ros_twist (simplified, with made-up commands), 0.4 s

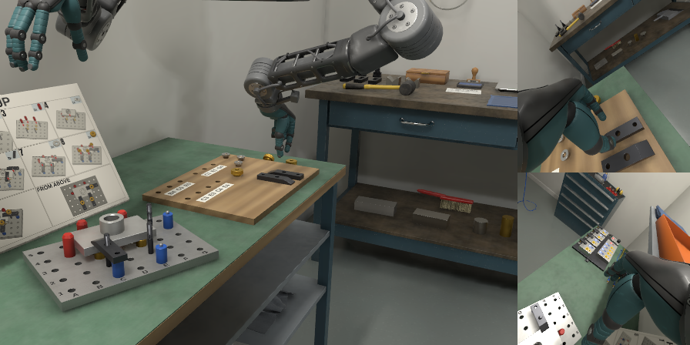R 634 -48 370, 0 0 -100, 100 0 0, 96, tips 15 -12 123, 21 106 124, 4 106 125, -13 107 122. L 64 138 90, 1 1 -100, 100 -4 1, 18, tips 15 -24 124, 15 -70 125, 7 -43 74, -10 -40 66. Base. Camera 1303 565 471, -88 -35 -32, -38 93 1

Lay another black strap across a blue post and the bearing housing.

right_twist: {linear: {x: 0.000, y: 0.000, z: 0.000}, angular: {x: 0.00, y: 0.00, z: 0.00}}
right_gripper: {position: 0.096}
right_thumb: {thumb_x: 0.000, thumb_y: 0.000, thumb_z: 0.000}
right_index: {index_x: 0.000, index_y: 0.000, index_z: 0.000}
right_middle: {middle_x: 0.000, middle_y: 0.000, middle_z: 0.000}
right_ring: {ring_x: 0.000, ring_y: 0.000, ring_z: 0.000}
left_twist: {linear: {x: -0.004, y: 0.001, z: -0.048}, angular: {x: -0.02, y: -0.01, z: -0.04}}
left_gripper: {position: 0.018}
left_thumb: {thumb_x: 0.000, thumb_y: 0.000, thumb_z: 0.000}
left_index: {index_x: 0.000, index_y: 0.000, index_z: 0.000}
left_middle: {middle_x: 0.000, middle_y: 0.000, middle_z: 0.000}
left_ring: {ring_x: 0.000, ring_y: 0.000, ring_z: 0.000}
cmd_vel: {linear: {x: 0.000, y: 0.000}, angular: {z: 0.000}}
